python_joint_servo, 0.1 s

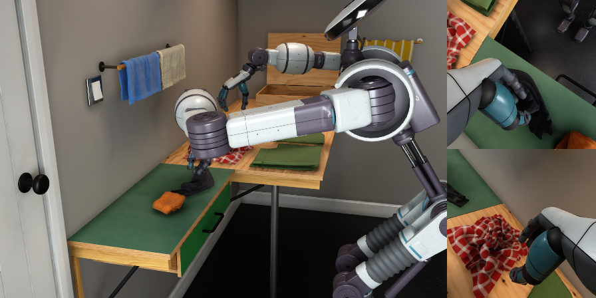R joints 101 84 -65 109 90 -59 0, 675 -465 981, -1 0 -100, 91 42 -1, 60, tips 21 17 153, 30 98 154, 6 98 154. L joints 112 28 -85 99 81 -92 -43, 694 44 866, 24 56 -79, 31 73 61, 29, tips 22 -33 153, 30 -83 155, 6 -83 155. Torso joints 376. Base. Camera 105 1658 1491, 27 -91 -31, -96 -28 -2
right.servo_j([1.763, 1.463, -1.131, 1.903, 1.569, -1.027, -0.008])
right.gripper.move(0.060)
right.move_thumb(0.021, 0.017, 0.153)
right.move_index(0.030, 0.098, 0.154)
right.move_middle(0.006, 0.098, 0.154)
left.servo_j([1.951, 0.484, -1.489, 1.728, 1.418, -1.600, -0.743])
left.gripper.move(0.029)
left.move_thumb(0.022, -0.033, 0.153)
left.move_index(0.030, -0.083, 0.155)
left.move_middle(0.006, -0.083, 0.155)
torso.move(0.376)
base.move(0.000, 0.000, 0.000)

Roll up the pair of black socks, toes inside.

right.servo_j([1.762, 1.463, -1.132, 1.902, 1.568, -1.025, -0.008])
right.move_index(0.029, 0.098, 0.154)
left.servo_j([1.927, 0.537, -1.447, 1.707, 1.487, -1.542, -0.821])
left.gripper.move(0.036)
left.move_thumb(0.022, -0.030, 0.153)
left.move_index(0.030, -0.086, 0.155)
left.move_middle(0.006, -0.086, 0.155)
torso.move(0.377)
